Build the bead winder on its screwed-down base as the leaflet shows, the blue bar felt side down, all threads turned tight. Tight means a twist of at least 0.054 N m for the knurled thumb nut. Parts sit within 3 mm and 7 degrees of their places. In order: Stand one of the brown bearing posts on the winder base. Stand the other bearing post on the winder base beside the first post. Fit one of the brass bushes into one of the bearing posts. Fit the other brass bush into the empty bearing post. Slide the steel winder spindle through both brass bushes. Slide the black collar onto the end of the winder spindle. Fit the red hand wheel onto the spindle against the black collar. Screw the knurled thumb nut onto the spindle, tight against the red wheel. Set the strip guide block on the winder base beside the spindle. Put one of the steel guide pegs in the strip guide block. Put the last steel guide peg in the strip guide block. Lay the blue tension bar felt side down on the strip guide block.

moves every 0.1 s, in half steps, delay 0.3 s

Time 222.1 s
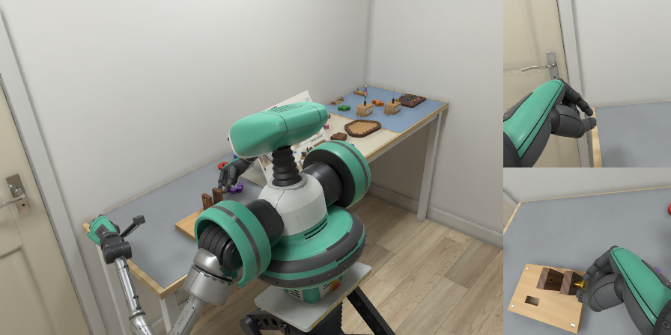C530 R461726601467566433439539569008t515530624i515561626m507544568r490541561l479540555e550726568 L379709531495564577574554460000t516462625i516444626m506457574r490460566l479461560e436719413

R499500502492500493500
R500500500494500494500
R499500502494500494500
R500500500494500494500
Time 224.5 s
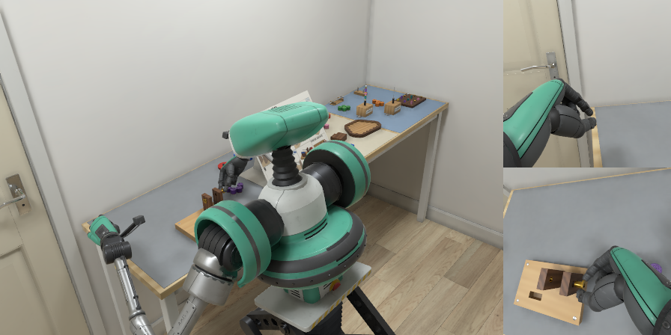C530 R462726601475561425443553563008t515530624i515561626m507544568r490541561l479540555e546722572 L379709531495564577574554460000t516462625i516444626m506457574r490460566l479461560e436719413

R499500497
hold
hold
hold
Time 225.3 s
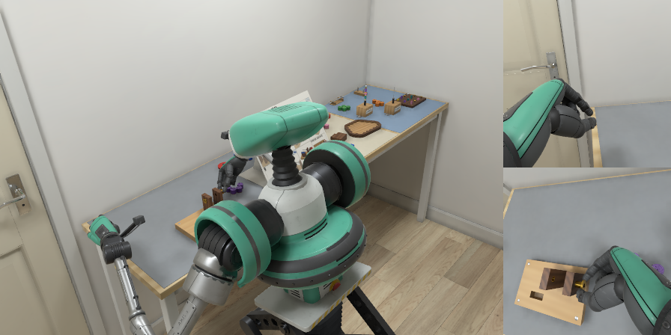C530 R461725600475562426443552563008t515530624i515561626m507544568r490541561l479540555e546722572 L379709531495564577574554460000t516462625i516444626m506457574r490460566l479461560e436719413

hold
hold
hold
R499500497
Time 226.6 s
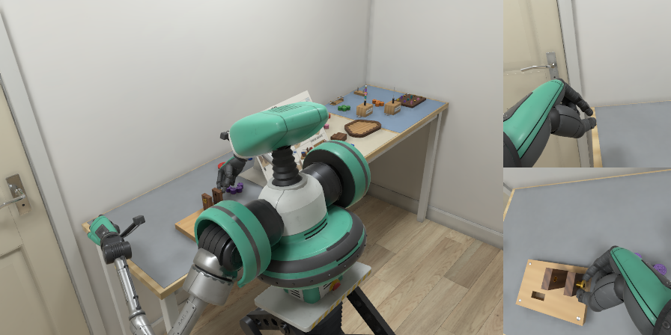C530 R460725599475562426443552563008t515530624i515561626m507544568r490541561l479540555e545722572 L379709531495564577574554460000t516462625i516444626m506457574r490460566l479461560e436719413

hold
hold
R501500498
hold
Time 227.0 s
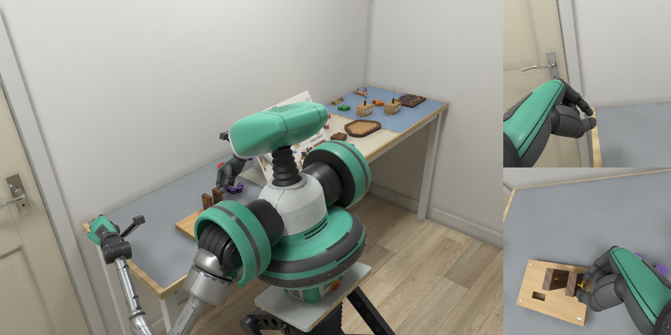C530 R460725599475562426443552563008t515530624i515561626m507544568r490541561l479540555e545722572 L379709531495564577574554460000t516462625i516444626m506457574r490460566l479461560e436719413

hold
R502500501
hold
R501500503
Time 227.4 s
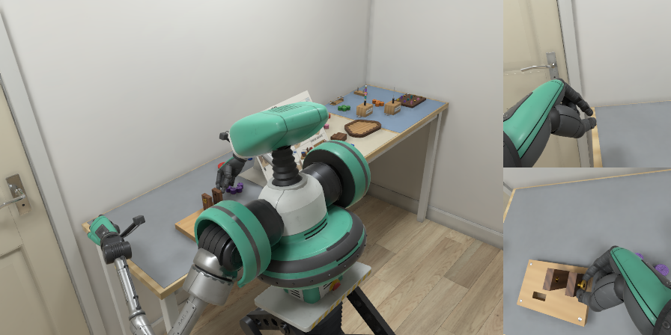C530 R460725599475562426443552563008t515530624i515561626m507544568r490541561l479540555e545722572 L379709531495564577574554460000t516462625i516444626m506457574r490460566l479461560e436719413

hold
hold
hold
Rt501503499
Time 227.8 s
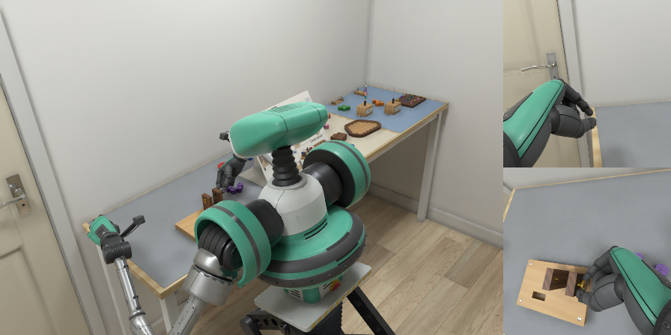C530 R460725599475562426443552563008t515530624i515561626m507544568r490541561l479540555e545722572 L379709531495564577574554460000t516462625i516444626m506457574r490460566l479461560e436719413

Ri500497499m500500501l500500501
Rt500502499i500498499r500500501
Rm500500502
Rt500502500r500499502l501500501
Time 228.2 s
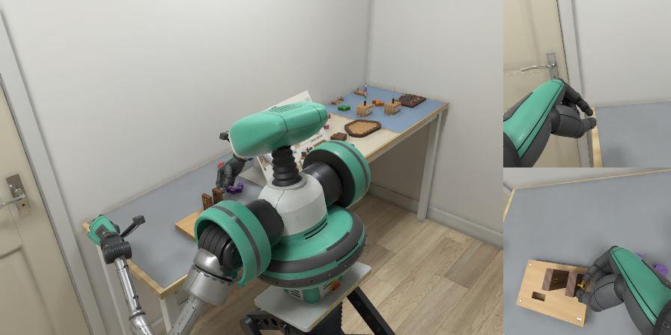C530 R460725599475562426443552563008t515529624i515561626m507544568r490541561l479540555e545722572 L379709531495564577574554460000t516462625i516444626m506457574r490460566l479461560e436719413

Ri500498500
Rt500501500m499499501l500500501
Ri500499500
Rt500500499i500500499m500500499r500501499l500500499
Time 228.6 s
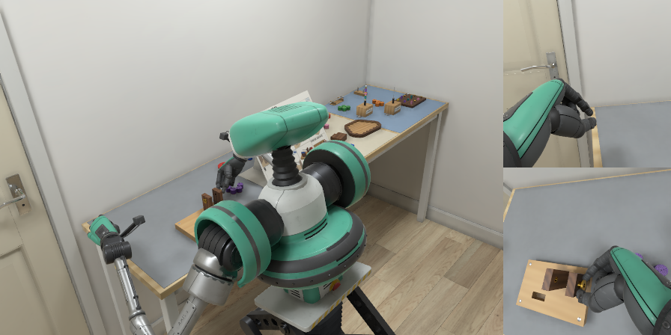C530 R460725599475562426443552563009t515529624i515561625m507544570r490541562l479540556e545722572 L379709531495564577574554460000t516462625i516444626m506457574r490460566l479461560e436719413

Rt500499500i500501500m501501499l500500499
Rt500498500i500502500
Rt500497500i500503500
Rt500496500i500504500
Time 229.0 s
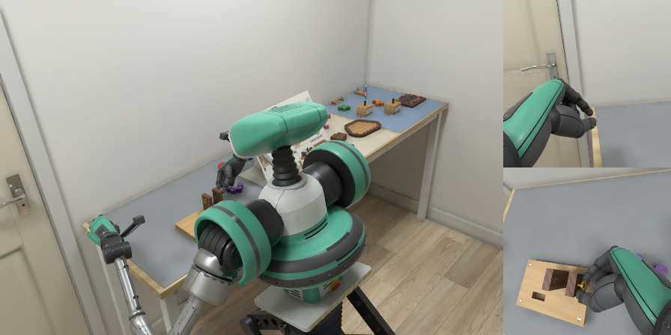C530 R460725599475562426443552563009t515528624i515562625m506544570r490541562l478540556e545722572 L379709531495564577574554460000t516462625i516444626m506457574r490460566l479461560e436719413

Rt500496500i499506500m499500502r500500502l501500501
Rm499499503l501499502
Rt500499500i500503500m499499503l501499503
Rm500500502r500500502l500500502
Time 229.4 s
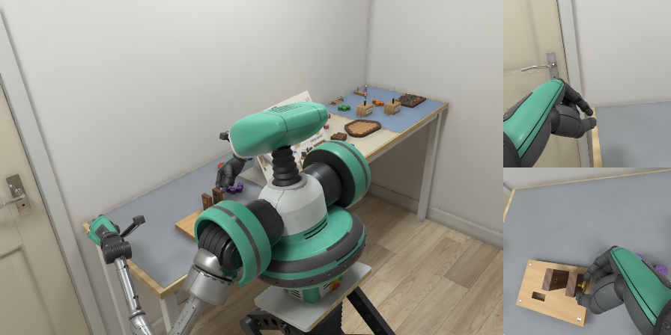C530 R460725599475562426443552563015t515525624i515565625m507544570r490541562l478540556e545722572 L379709531495564577574554460000t516462625i516444626m506457574r490460566l479461560e436719413

Ri500501500
Rm500500501l500500501
Rr500499501
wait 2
R508498507
R515498512
R513500511501504498500
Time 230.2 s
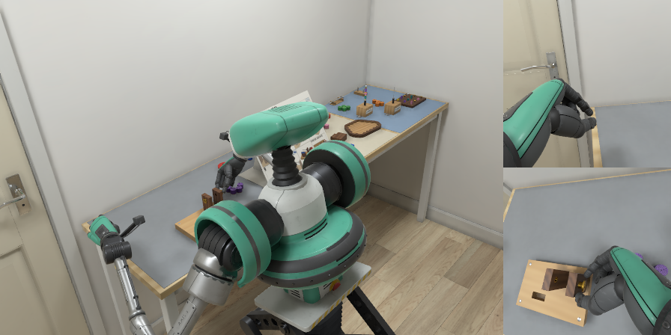C530 R460725599475562426443552563018t515523624i515570626m506544574r490540566l478539560e545722572 L379709531495564577574554460000t516462625i516444626m506457574r490460566l479461560e436719413

R508500507503508499500
R505498504503508497500
R506498502503508497500
hold
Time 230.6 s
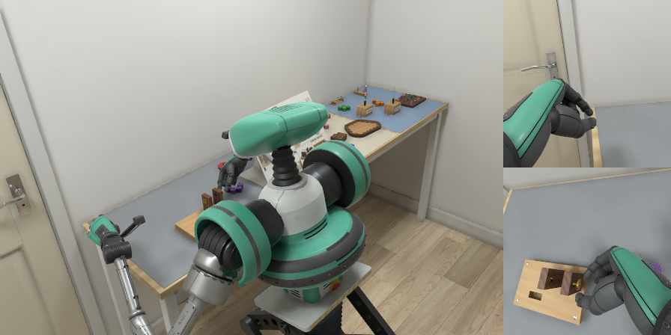C530 R462725601475563426444553564018t515523624i515570626m506543574r490540566l479539560e546722572 L379709531495564577574554460000t516462625i516444626m506457574r490460566l479461560e436719413

hold
hold
Rt500505500i500494500
hold
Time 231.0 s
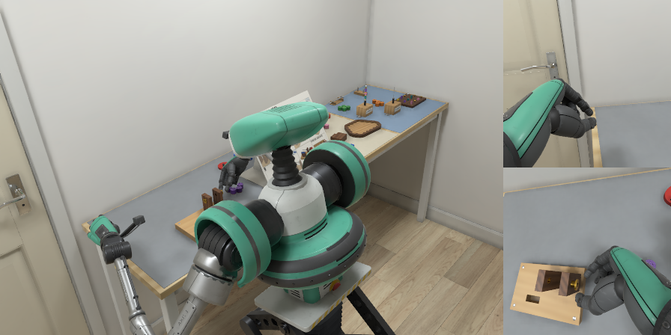C530 R463725601472564429448552568018t515523624i515570626m506543574r490540566l479539560e548723572 L379709531495564577574554460000t516462625i516444626m506457574r490460566l479461560e436719413

Ri500494500
Rt500504500i500494500
Ri500494500
Rt500504500i501494500
Rt500504500i501495500
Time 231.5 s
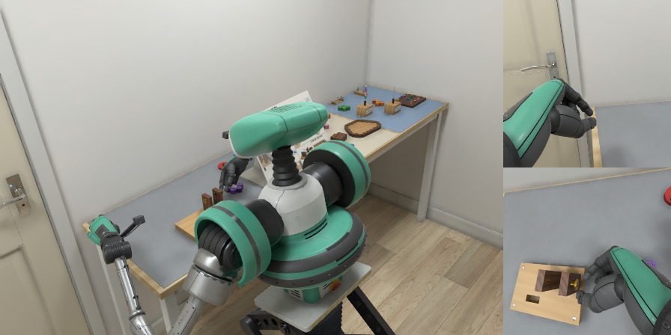C530 R463725601472564429448552567011t515528624i515564626m506543574r490540566l479539560e548723572 L379709531495564577574554460000t516462625i516444626m506457574r490460566l479461560e436719413

Rt500504500
Rt500504500
Rt500504500
Rt500501500i500498499
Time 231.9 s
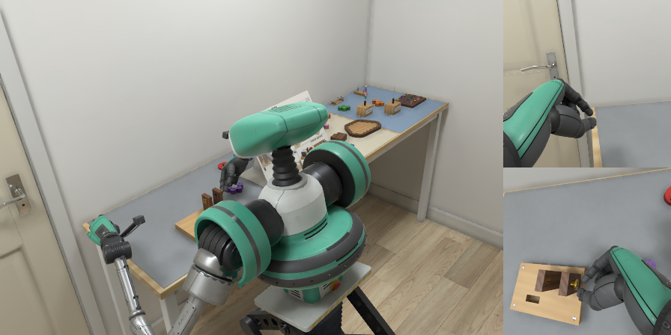C530 R463725601472564429448552567003t515533624i516557626m506543574r490540566l479539560e548723572 L379709531495564577574554460000t516462625i516444626m506457574r490460566l479461560e436719413

Rt501505498i501494497m500500499r500500499l500500499
Rt500502500i500501500m500500501r500500501l501500500
Rm500500501
Rm500500501r500500501l500500501
hold
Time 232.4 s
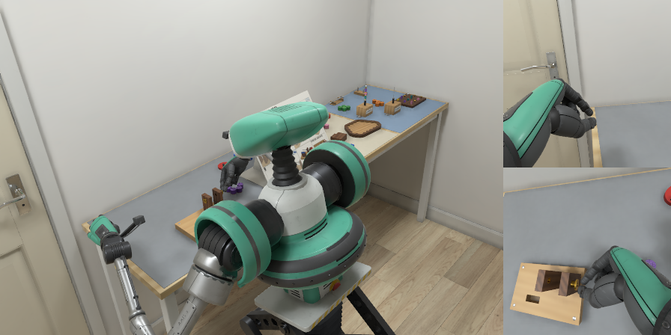C530 R463725601472564429448552567000t516538623i517552624m506544574r490540565l478539559e548723572 L379709531495564577574554460000t516462625i516444626m506457574r490460566l479461560e436719413

hold
R499500497503502499500
R498500493503504499500
R498500493
R498500495
R495500496
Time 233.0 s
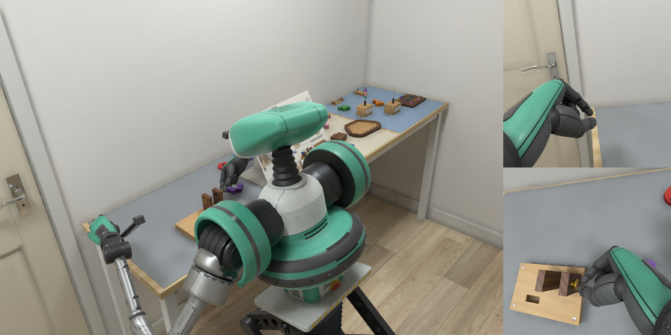C530 R463725601472565429448552568000t515538624i516556626m506543575r490540566l478539560e548723572 L379709531495564577574554460000t516462625i516444626m506457574r490460566l479461560e436719413

R495500496
R497498497
R497498497
R497498497
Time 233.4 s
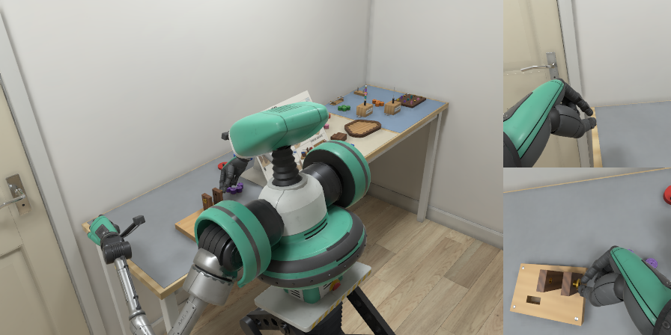C530 R462726600471565430449552569000t515538624i516556626m506543575r490540566l478539560e548723571 L379709531495564577574554460000t516462625i516444626m506457574r490460566l479461560e436719413

R497500497
hold
hold
hold
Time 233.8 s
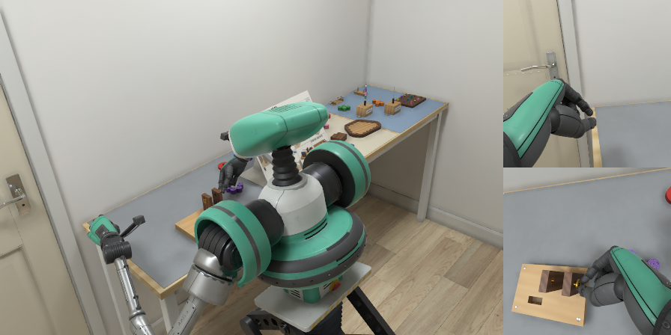C530 R461726600471565430449552569000t515538624i516556626m506543575r490540566l478539560e547723571 L379709531495564577574554460000t516462625i516444626m506457574r490460566l479461560e436719413

R499500497
hold
R497498497
hold
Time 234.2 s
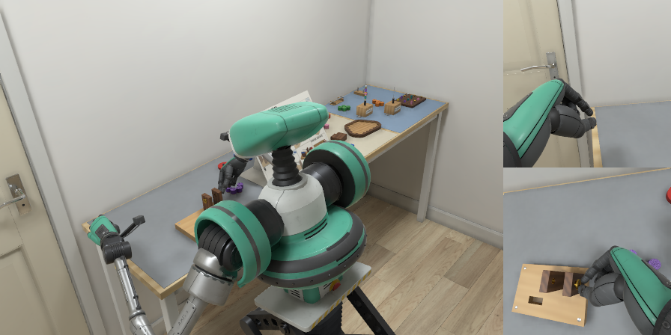C530 R461726599471565430449552569000t515538624i516556626m506543575r490540566l478539560e547723571 L379709531495564577574554460000t516462625i516444626m506457574r490460566l479461560e436719413

hold
R499500497
hold
hold
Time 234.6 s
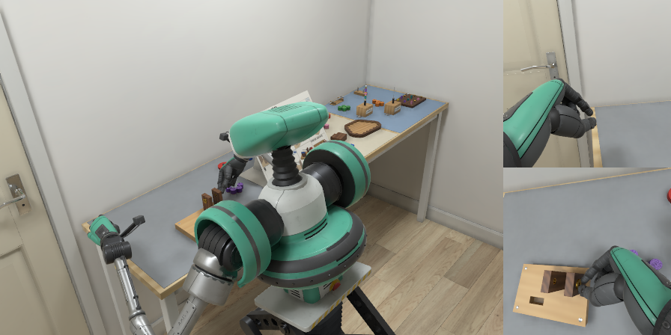C530 R460725599471565430449552569000t515538624i516556626m506543575r490540566l478539560e547723571 L379709531495564577574554460000t516462625i516444626m506457574r490460566l479461560e436719413

hold
hold
Rt500499500
hold
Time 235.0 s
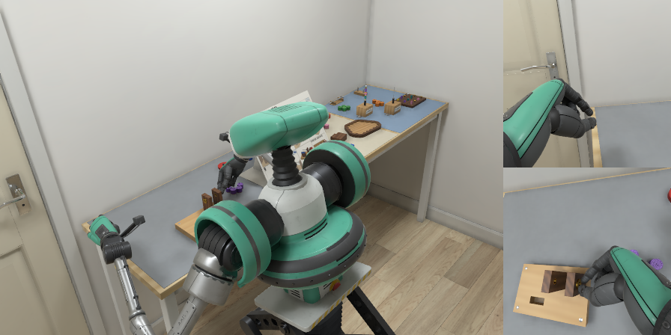C530 R460726599471565430449552569000t515538624i516556626m506543575r490540566l478539560e547724571 L379709531495564577574554460000t516462625i516444626m506457574r490460566l479461560e436719413

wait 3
R503500503 L495468502500502500500
R508498507t500500501 L492434506502504501500
R519494519 L487404506502504501500
R532486530501500498500t500497500i499503500 L487394508502504501500
R541454535505500498500t500491500i499509500 L487388508502506501500
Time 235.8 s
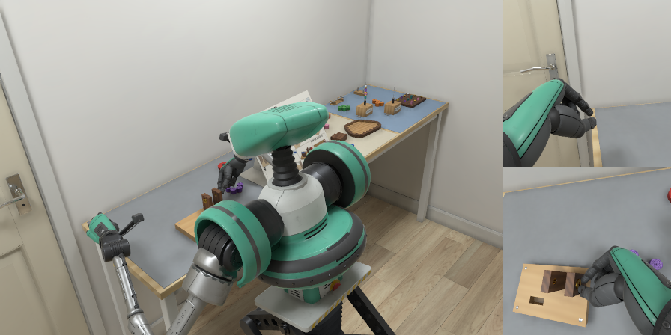C530 R460726599471565430449552569000t515537624i516556626m506543575r490540566l478539560e547724571 L378705532496563577573554459000t516462625i516444626m506457574r490460566l479461560e435718413

R545422535512498496500t500490500i499510500e532450553 L486388510502506501500
R547404531522494491500t500492500e551422574 L487388508503506499500
R550404528529492484500e559404575 L487392508503506499500
R548406525534492482500e554398565 L490412505502504501500
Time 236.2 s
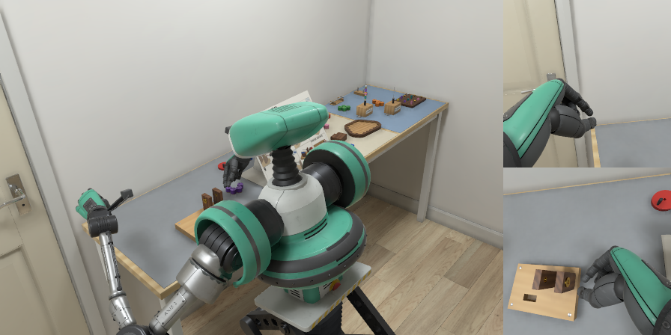C530 R467719605472567431450551570005t515533625i516561626m506544575r490540566l478539560e549721574 L376684534499562578572555457000t516462625i516444626m506457574r490460566l479461560e424710416

R546408526534492482500e549394553 L492436504502502501500
R543414528534492482500e541396541 L495468502
R541418533534492482500e532402530
R538426536536494483500e521418520
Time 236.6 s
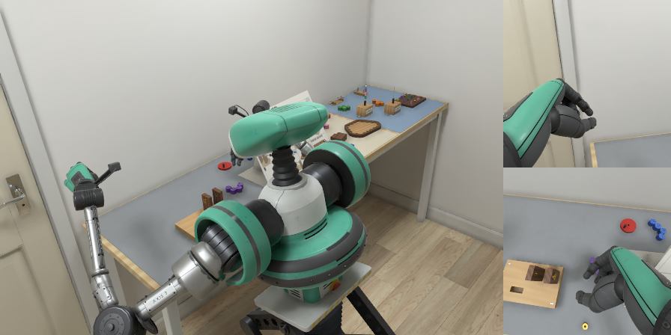C530 R478701612483583447451540578013t515527625i515566626m506544575r490540566l478539560e560703588 L374664535502562579570555455000t516462625i516444626m506457574r490460566l479461560e414699421

R535430540536494483500e513430513
R530436542536492483500e503440510
R528438548536492483500e497452508
R525444551536492483500
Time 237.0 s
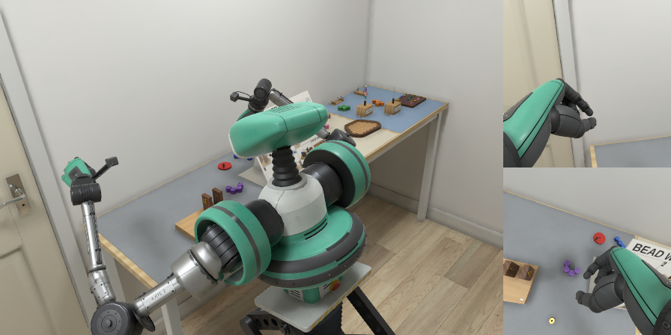C530 R487685620497595468452527584013t515527625i515566626m506544575r490540566l478539560e567684595 L373661535502561579570555455000t516462625i516444626m506457574r490460566l479461560e413698423

R524448553536494483500
R522450554536494483500
R519454555536494483500 L503498499
R516460558536492483500
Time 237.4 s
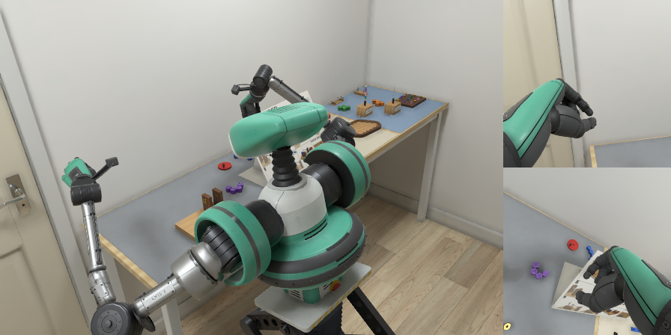C530 R493673631510599492449512585013t515527625i515566626m506544575r490540566l478539560e567673596 L373662535502561579570555455000t516462625i516444626m506457574r490460566l479461560e413698423

R513464561536492483500
R510470565536492483500
R506476568536492483500
R504480573536494483500
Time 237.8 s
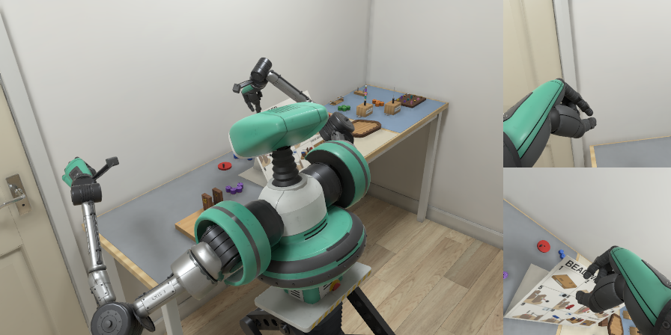C530 R498664644523596517446498584013t515527625i515566626m506544575r490540566l478539560e565669597 L373661535502561579570556455000t516462625i516444626m506457574r490460566l479461560e413698423

R501484577536494483500
R499490578536492483500
R497492575535492485500
R498496561529494489500
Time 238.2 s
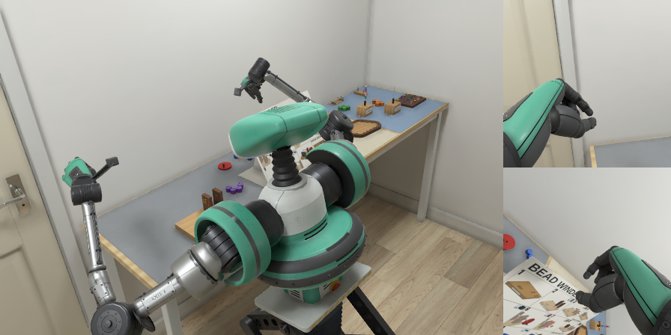C530 R499658659533585541441485579013t515527625i515566626m506544575r490540566l478539560e564667597 L373661535502561579570556455000t516462625i516444626m506457574r490460566l479461560e413698423

R498498544520496492500
R499500523510498495500
hold
R500500500
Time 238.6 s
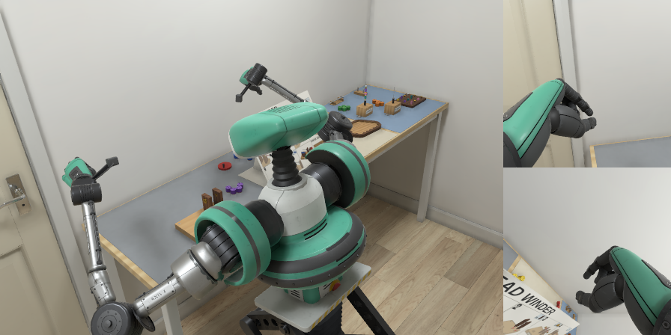C530 R499656674539570559435476572013t515527625i515566626m506544575r490540566l478539560e564668597 L373661535502561579570556455000t516462625i516444626m506457574r490460566l479461560e413698423

hold
hold
B501497500
B501492500
B502485500
